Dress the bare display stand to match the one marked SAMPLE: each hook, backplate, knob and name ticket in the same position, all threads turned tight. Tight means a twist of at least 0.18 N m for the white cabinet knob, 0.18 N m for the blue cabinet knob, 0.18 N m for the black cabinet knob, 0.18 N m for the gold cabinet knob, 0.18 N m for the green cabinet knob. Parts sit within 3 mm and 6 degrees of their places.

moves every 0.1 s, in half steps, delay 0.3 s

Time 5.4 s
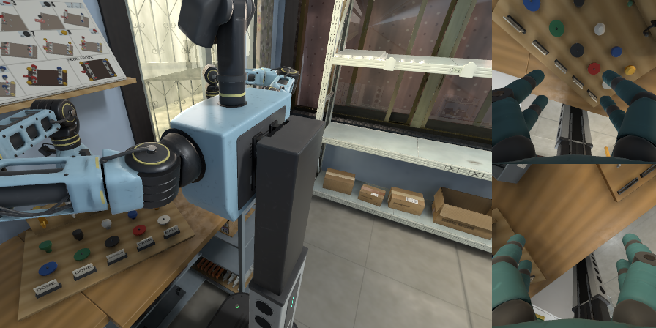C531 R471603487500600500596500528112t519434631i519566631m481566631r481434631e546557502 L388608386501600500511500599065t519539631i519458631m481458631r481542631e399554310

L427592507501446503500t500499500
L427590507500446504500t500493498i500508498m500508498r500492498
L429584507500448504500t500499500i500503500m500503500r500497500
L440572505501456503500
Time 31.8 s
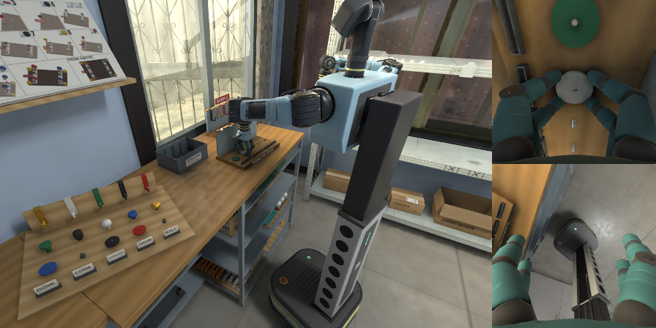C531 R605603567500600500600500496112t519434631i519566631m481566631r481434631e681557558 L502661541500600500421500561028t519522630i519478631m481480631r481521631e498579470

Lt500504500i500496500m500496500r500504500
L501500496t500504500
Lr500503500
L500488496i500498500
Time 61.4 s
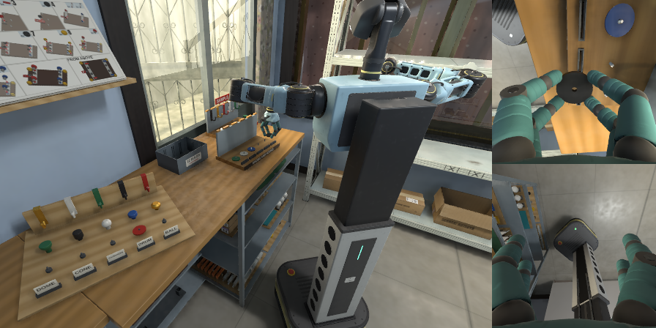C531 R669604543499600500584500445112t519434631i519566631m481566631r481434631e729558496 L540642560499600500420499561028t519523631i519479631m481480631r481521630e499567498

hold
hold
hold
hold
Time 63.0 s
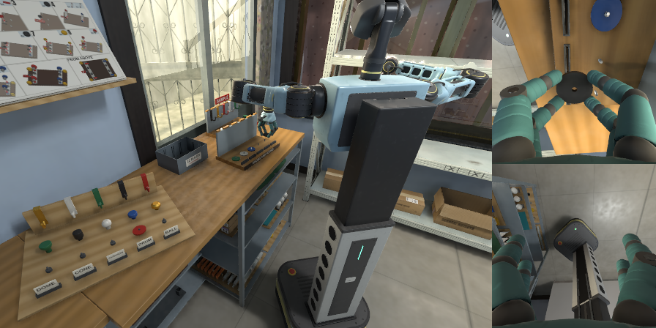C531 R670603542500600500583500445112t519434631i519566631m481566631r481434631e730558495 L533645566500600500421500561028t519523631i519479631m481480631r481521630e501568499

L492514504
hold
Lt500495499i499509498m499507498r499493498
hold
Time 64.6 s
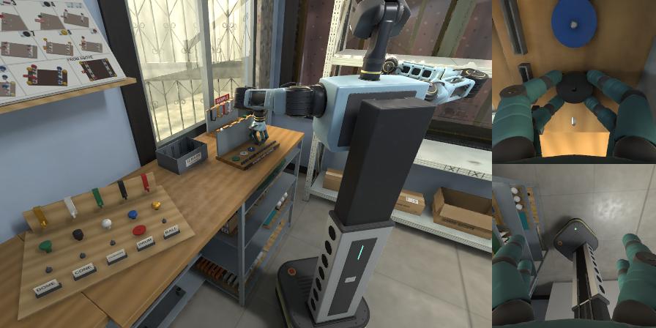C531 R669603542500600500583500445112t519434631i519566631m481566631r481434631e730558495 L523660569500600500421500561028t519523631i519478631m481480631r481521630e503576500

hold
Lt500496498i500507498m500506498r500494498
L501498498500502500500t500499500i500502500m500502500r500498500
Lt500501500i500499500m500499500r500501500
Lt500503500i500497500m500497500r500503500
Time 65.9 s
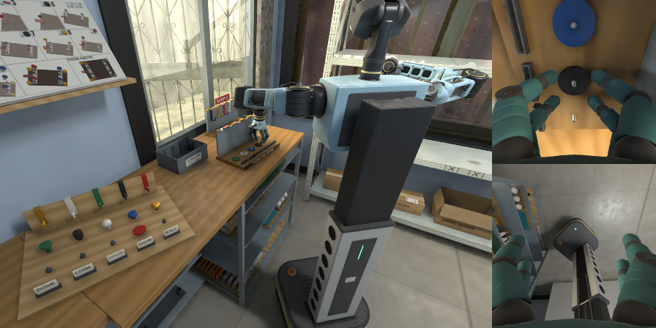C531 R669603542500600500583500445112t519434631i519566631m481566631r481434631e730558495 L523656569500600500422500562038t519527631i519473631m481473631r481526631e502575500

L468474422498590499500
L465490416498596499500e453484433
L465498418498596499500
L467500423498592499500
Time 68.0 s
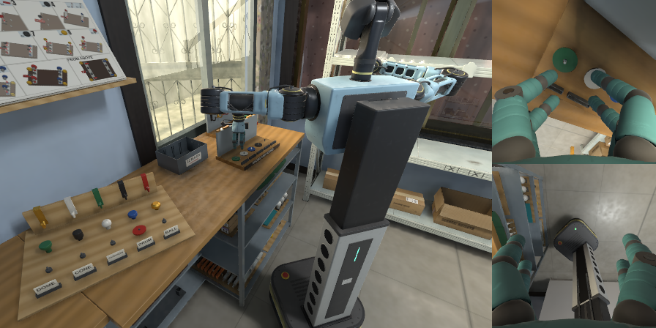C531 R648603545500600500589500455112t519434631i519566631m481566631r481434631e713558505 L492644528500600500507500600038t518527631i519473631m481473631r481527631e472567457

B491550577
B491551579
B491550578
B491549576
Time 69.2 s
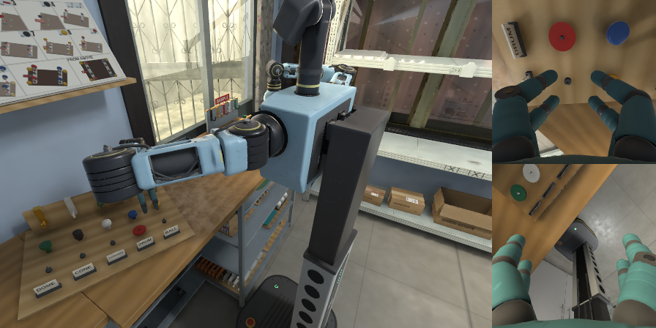C531 R532603514500600500599500516112t519434631i519566631m481566631r481434631e609558521 L416645409501600501447500585038t518527631i519473631m481473631r481527631e442567340

hold
hold
hold
hold
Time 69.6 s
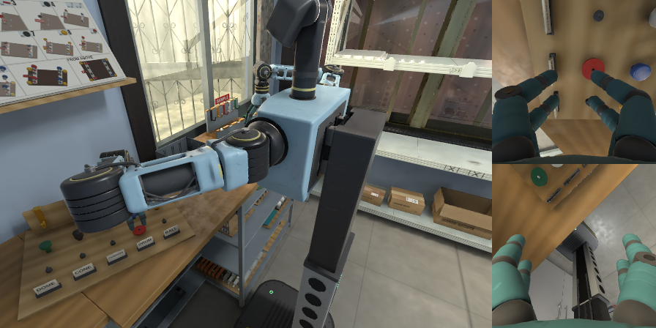C531 R521603506500600500597500523112t519434631i519566631m481566631r481434631e597558519 L413645392501600501441500581038t518527631i519473631m481473631r481527631e444567326

hold
L496512505
L489528517
L484550532500502500500
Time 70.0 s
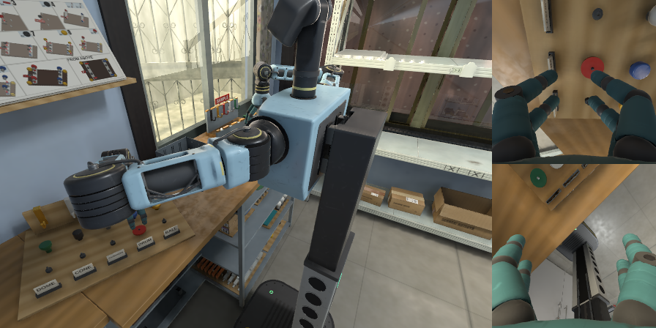C531 R521604507500600500597500523112t519434631i519566631m481566631r481434631e597558519 L413644394501600500441500581038t518527631i519473631m481473631r481527631e444567327

L480566537
L482572532
L488570521
L496558509501500503500
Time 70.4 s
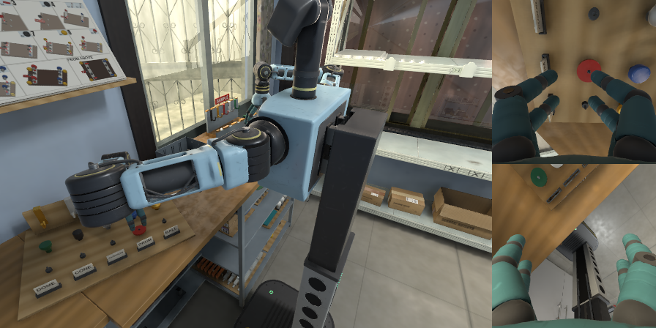C531 R521603507500600500597500523112t519434631i519566631m481566631r481434631e597558519 L411649396501600500442501581038t518527631i519473631m481473631r481527631e442568331

L501544503
L503524499
L501510498
hold
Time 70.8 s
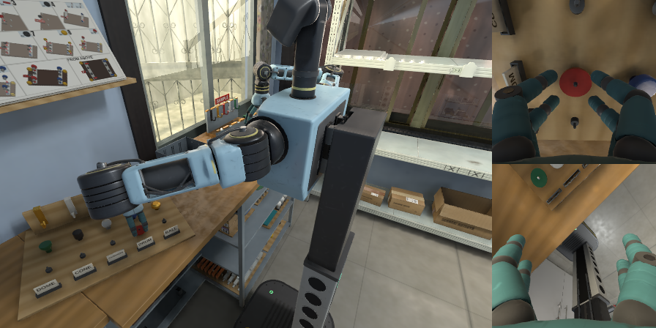C531 R521603507500600500597500523112t519434631i519566631m481566631r481434631e597558519 L408662401501600500442501581038t518527631i519473631m481473631r481527631e440574339

hold
hold
Lt500495500i500505500m500505500r500496500
hold
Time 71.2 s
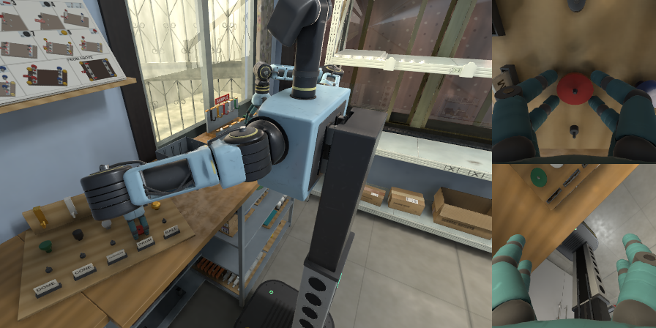C531 R521603507500600500597500523112t519434631i519566631m481566631r481434631e597558519 L408665401500600500442500581038t518527631i519473631m481473631r481527631e440575340

Lt500495500i500505500m500505500r500496500
Lt500495500i500506500m500505500r500496500
Lt501500500i500506500m500501500r500496500
Lt500498499i500504498m500505498
Lt500495498i500509497m500510497r500492498
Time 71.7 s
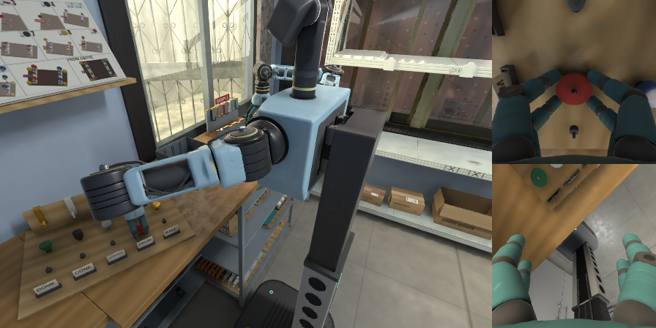C531 R521603507500600500597500523112t519434631i519566631m481566631r481434631e597558519 L408665401500600500442500581030t518523631i519477631m481477631r481524631e440575340

Lt500491497i500513495m500514495r500487496
L503496499m500513496
L503482499r500487496
L503464499
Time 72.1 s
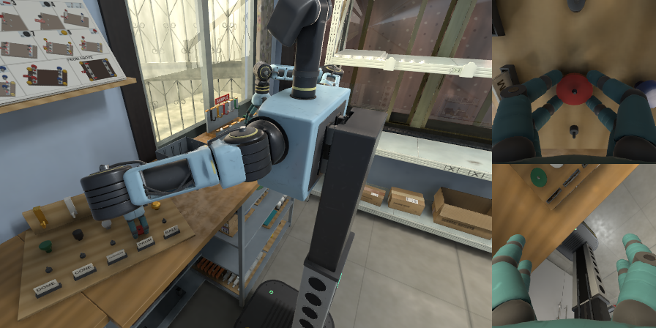C531 R521603507500600500597500523112t519434631i519566631m481566631r481434631e597558519 L408665401500600500442500581027t519522631i519479631m481478631r481523631e440575340

L504436501500498500500
L509416505500492500500
L524414528500462500500
L541428550500430500500e493474519
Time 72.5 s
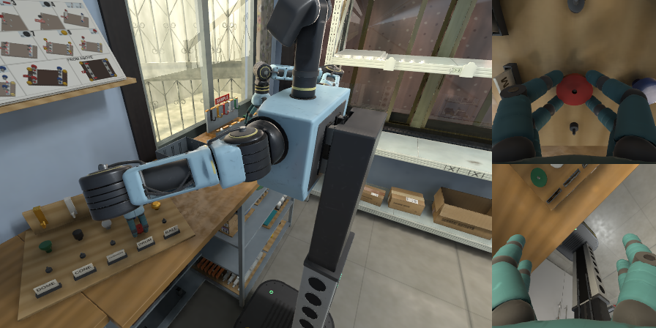C531 R521603507500600500597500523112t519434631i519566631m481566631r481434631e597558519 L408662401500600500442500581025t519521630i519480631m481479631r481523631e440574339

L556450568498406499500e488480538
L561468576498396499500
L565480578500392500500
L562482575500396500500
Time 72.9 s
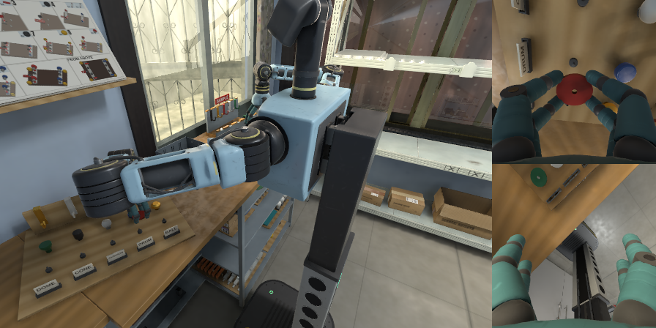C531 R521603507500600500597500523112t519434631i519566631m481566631r481434631e597558519 L412648405500600501427499568025t519521630i519480631m481479631r481523631e440569337

L552486560501412498500
L539490545501432498500
L522494526503460499500
L511496511502482501500
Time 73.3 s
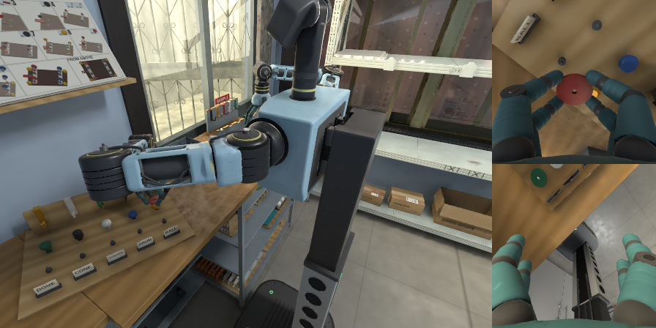C531 R521603507500600500597500523112t519434631i519566631m481566631r481434631e597559519 L422643419499600500400499509025t519521630i519480631m481479631r481523631e437568347

hold
hold
Lt499493498m501512496r501486495
hold
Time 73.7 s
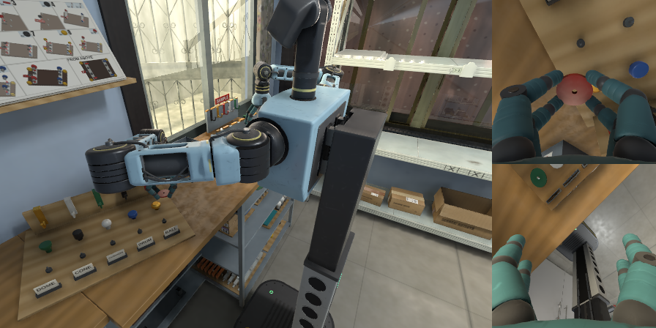C531 R521603507500600500597500523112t519434631i519566631m481566631r481434631e597559519 L427642426500600500402500478025t519521630i519480631m481479631r481523631e437568352

B501497495
B502491485
B503484475
B504477465
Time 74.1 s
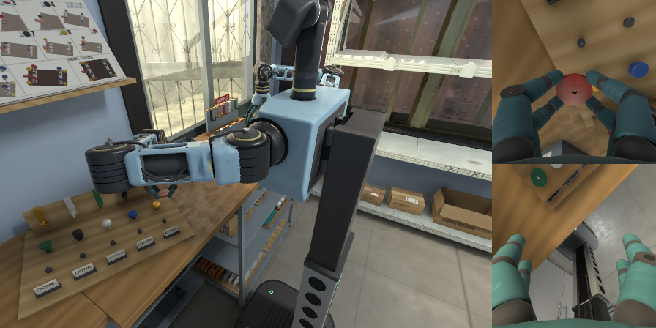C531 R521603507500600500597500523112t519434631i519566631m481566631r481434631e597559519 L427642426499600500402499478025t519521630i519480631m481479631r481522631e437568352

B505471456
B506466447
B506462439
B507458433
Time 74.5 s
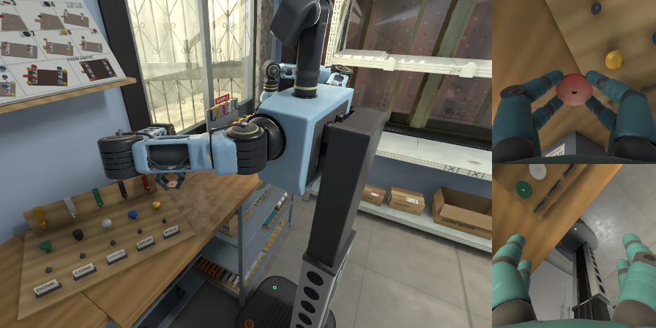C531 R534603516500600500599500514112t519434631i519566631m481566631r481434631e608559521 L433642443500600500401500487025t518521630i519480631m481479631r481522631e436568366

B507454428
B507451424
B507450421
B508449420
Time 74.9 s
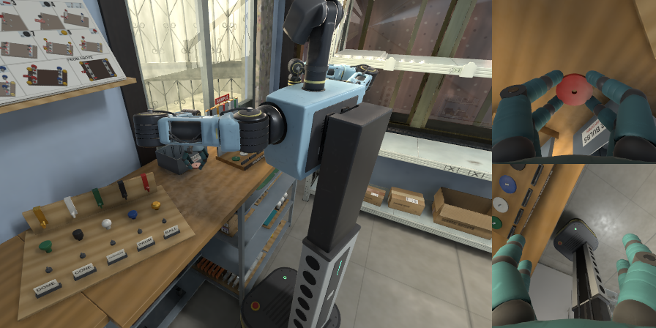C531 R565603534500600500600500495112t519434631i519566631m481566631r481434631e636559524 L452642481500600500400500506025t518521630i519480631m481479631r481522631e440568402

B508449421
B507451423
B507453426
B507456430
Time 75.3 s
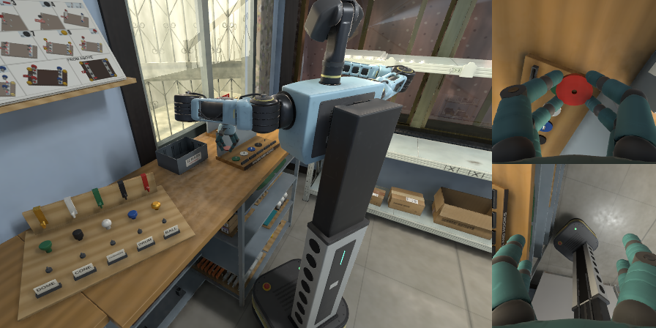C531 R608603547500600500596500472112t519434631i519566631m481566631r481434631e674559520 L486642522499600500404499529025t518521630i519480631m481479631r481522631e455568448

B506459436
L497500497i501511497r501487496 B505464443
B505469451
B505475460
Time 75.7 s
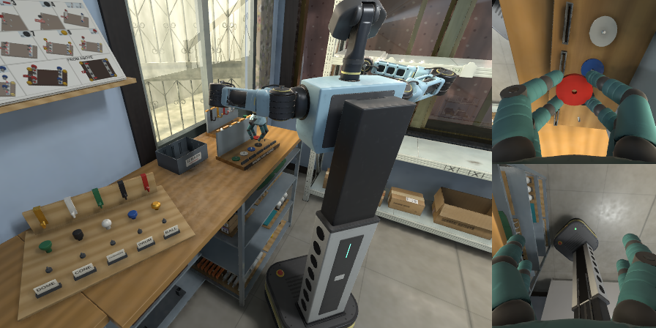C531 R649604549499600500587500451112t519434631i519566631m481566631r481434631e709559508 L525642552499600500413499549025t518521630i519480631m481479631r481522631e478568487

B504481470
B503487480
B501494490
hold
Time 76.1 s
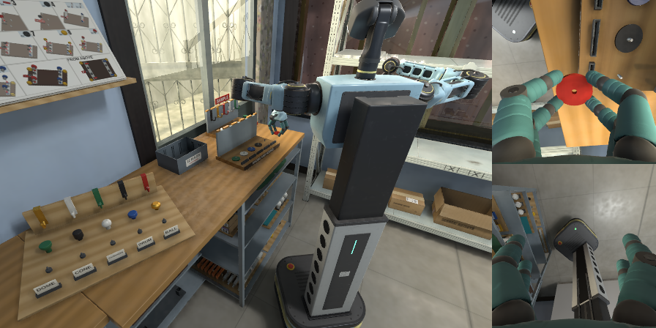C531 R675604545499600500580500440112t519434631i519566631m481566631r481434631e730559496 L552642566499600500421499561026t518521630i519479631m481479631r481522631e499568510

hold
hold
hold
hold
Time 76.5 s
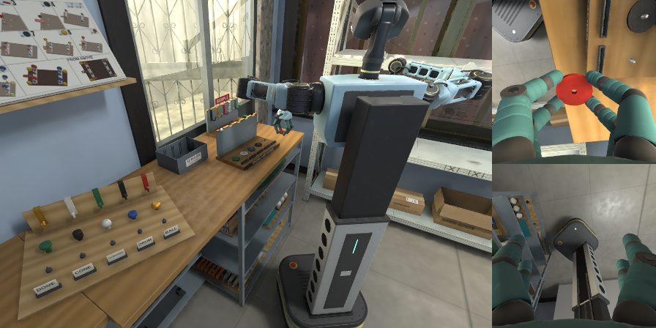C531 R679603544500600500578500438112t519434631i519566631m481566631r481434631e735559492 L557642568500600500423499563026t518521630i519479631m481479631r481522631e505568515

hold
hold
hold
Re499486502 L483502511e502492501
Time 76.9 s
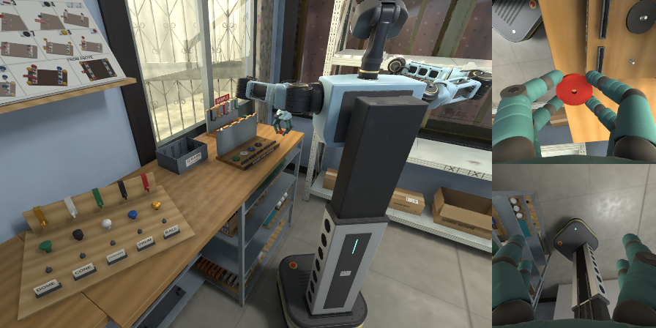C531 R679603545500600500578500438112t519434631i519566631m481566631r481434631e735559492 L557642568500600500422499563026t518521630i519479631m481479631r481522631e505568515

L467506526
L443512545
L428518556
L418522565
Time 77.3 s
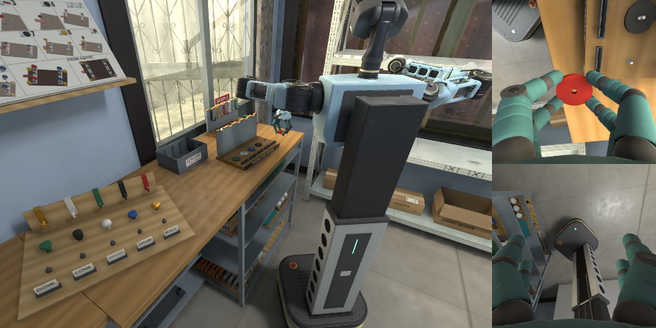C531 R679603544500600500578500438112t519434631i519566631m481566631r481434631e735558492 L556642569500600501422499563026t518521630i519479631m481479631r481522631e505568515

L418526563500500500500
L437534549
L461536530
L481528512
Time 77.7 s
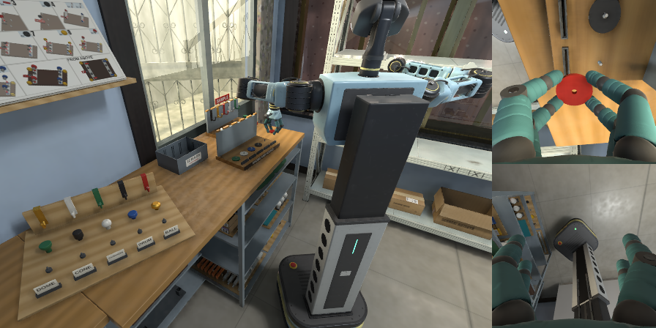C531 R679603544500600500578500438112t519434631i519566631m481566631r481434631e735557492 L543646580500600500423500563026t518521630i519479631m481479631r481522631e506569516

hold
Li501511496m501512496r501486495
hold
hold
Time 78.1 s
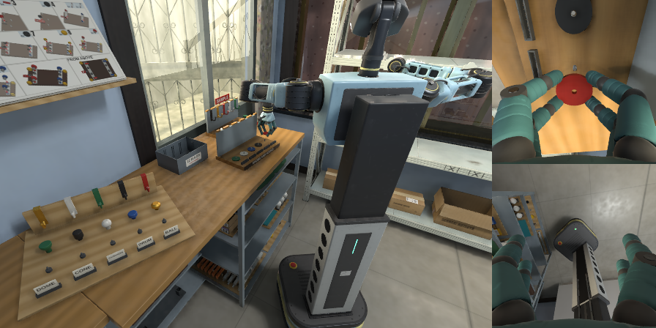C531 R679603544500600500578500438112t519434631i519566631m481566631r481434631e735557492 L536652585500600499423501563026t518521630i519479631m481479631r481522631e509572518

L495510492
L489522485
L487530482501500498500
L489530485
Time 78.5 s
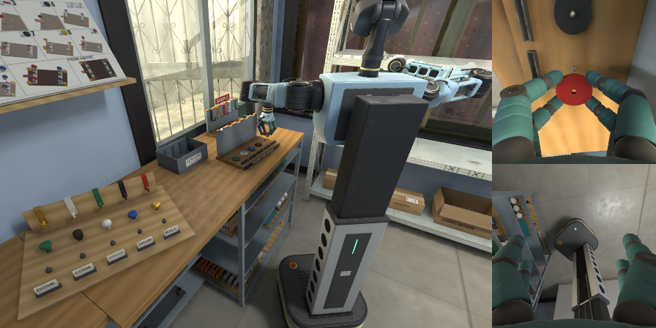C531 R679603544500600500578500438112t519434631i519566631m481566631r481434631e735557492 L536652585500600500423500563026t518521630i519479631m481479631r481522630e509573518

L492526488
L496520494
L499516497
L501514498
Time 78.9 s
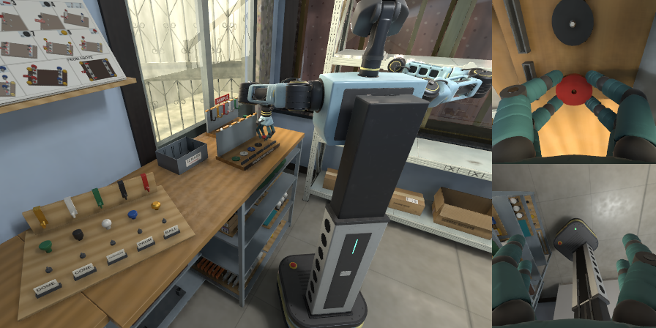C531 R679603544500600500578500438112t519434631i519566631m481566631r481434631e735557492 L534657583500600500423500563026t518521630i519479631m481479631r481522630e507574516

L500510496
hold
L499500497
hold
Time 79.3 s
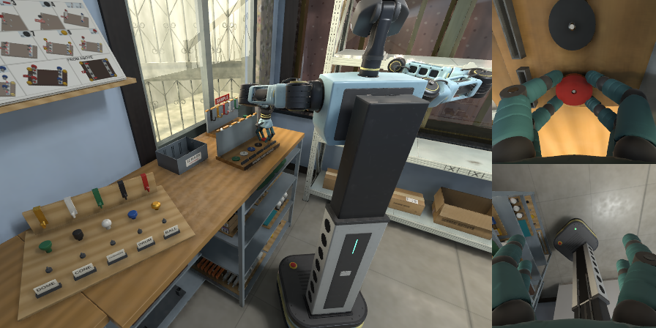C531 R679603544500600500578500438112t519434631i519566631m481566631r481434631e735557492 L534661583501600500423500563026t518521630i519479631m481479631r481522630e508576516

hold
Lt500495499i501509498m501510497r501490497
Lt500498500i500503499m500503499r500497499
L501500498502502501500t500501500i500499500m500499500r500501500
Lt500503500i500497500m500497500r500503500
Lt500504500i500496500m500496500r500503500
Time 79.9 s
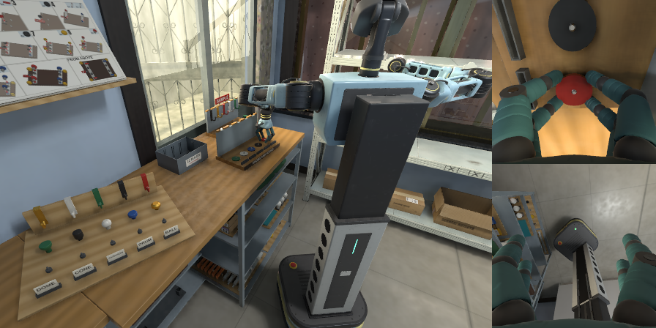C531 R679603544500600500578500438112t519434631i519566631m481566631r481434631e735557492 L534661582501600500423500563026t518521630i519479631m481479631r481522630e508576516

L499496497500500500500
L499480497
L499460497i500497500m500498500
L499432497500504500500t500501500r500501500
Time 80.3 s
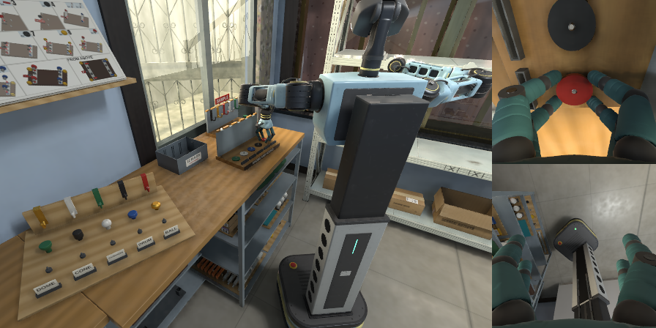C531 R679603544500600500578500438112t519434631i519566631m481566631r481434631e735557492 L534661582500600501423500564031t519524630i519477630m481476631r481525631e508576516

L495410496500512500500
L489398496500536500500t500502500m500499500
L481394495498562499500
L472400494497582501500
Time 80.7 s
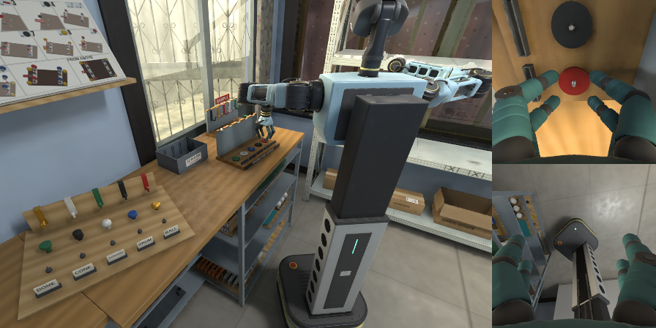C531 R679603544500600500578500438112t519434631i519566631m481566631r481434631e735557492 L534655582500600501423500564036t519526631i519474631m481474631r481526631e506574515

L468406494497594501500e483458487
L468414494499598502500
L470418495500594500500i500499500
L475432493500578500500
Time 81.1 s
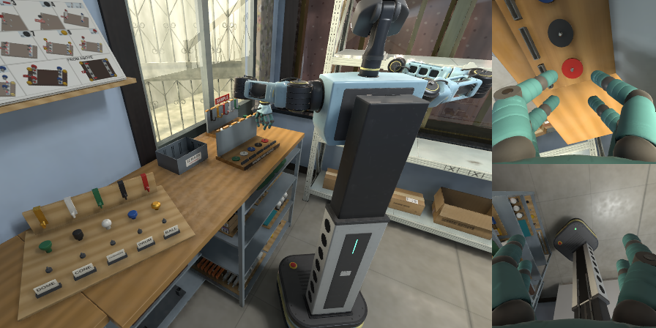C531 R679603544500600500578500438112t519434631i519566631m481566631r481434631e735557492 L531637582500600501448500585038t519528631i519473631m481473631r481527631e502566512

L481448495499558502500
L489470496499534502500
hold
hold
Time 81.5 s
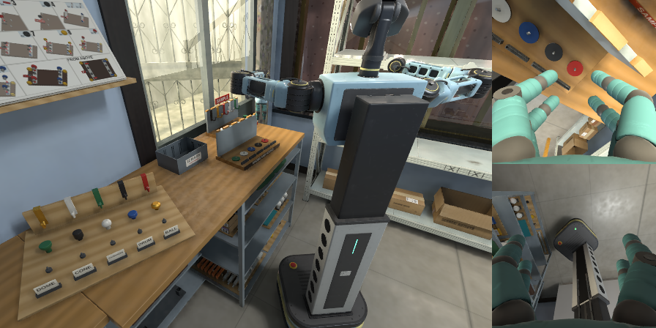C531 R679603544500600500578500438112t519434631i519566631m481566631r481434631e735557492 L525622581500600501502499600039t519528631i519473631m481473631r481527631e499560509

hold
hold
B499502503
B497507510
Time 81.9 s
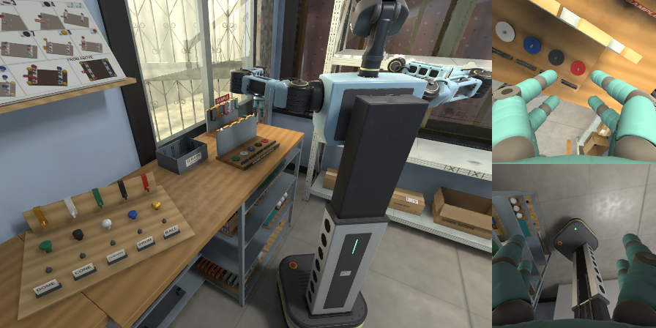C531 R679603544500600500578500438112t519434631i519566631m481566631r481434631e735557492 L524618581500600500517500598039t519528631i519472631m481473631r481527631e498559508

B495515521
B491524533
B488532544
B485538553
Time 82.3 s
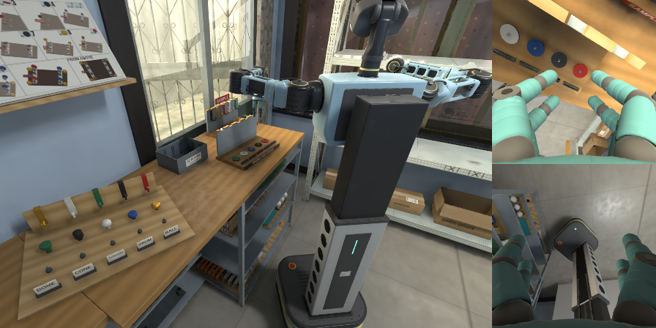C531 R676604545499600500579500439112t519434631i519566631m481566631r481434631e733557493 L520618579499600500515500599039t519528631i519472631m481473631r481527631e497559506

B483543561
B480547568
B478551573
B477553577
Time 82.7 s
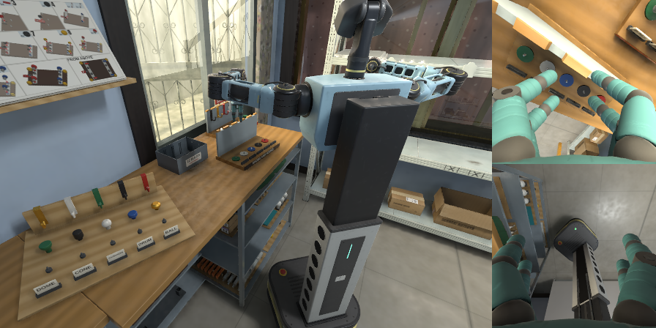C531 R647603546500600500587500451112t519434631i519566631m481566631r481434631e714557502 L488619557500600500501500600039t519528631i519472631m481473631r481527631e478559485

B477554578
B477555578
B477554576
B479550572
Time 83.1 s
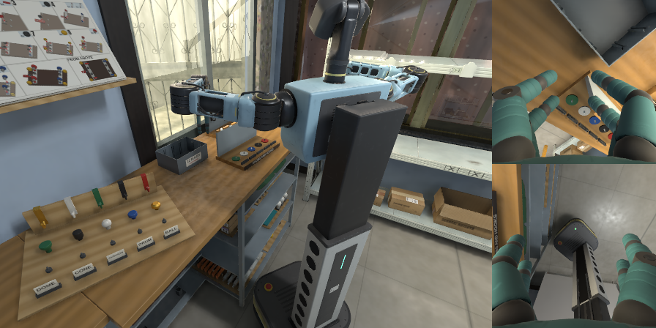C531 R605603539500600500596500472112t519434631i519566631m481566631r481434631e681558511 L447618515499600500479500598039t519528631i519472631m481473631r481527631e454559443

B481546567
B483542560
B485536551
B488529542
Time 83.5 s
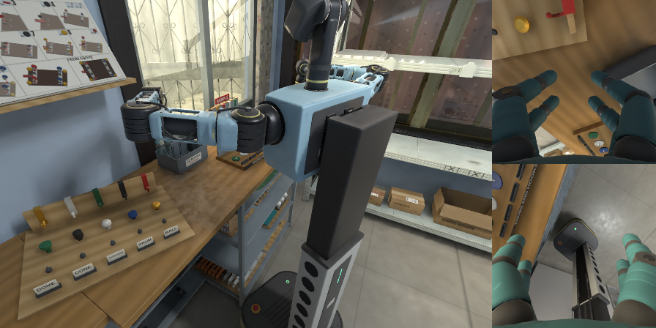C531 R563603523500600500600500494112t519434631i519566631m481566631r481434631e644557513 L415619463500600500457500590039t519528631i519472631m481473631r481527631e438559395

B491522532
B495515520
B498507508
hold
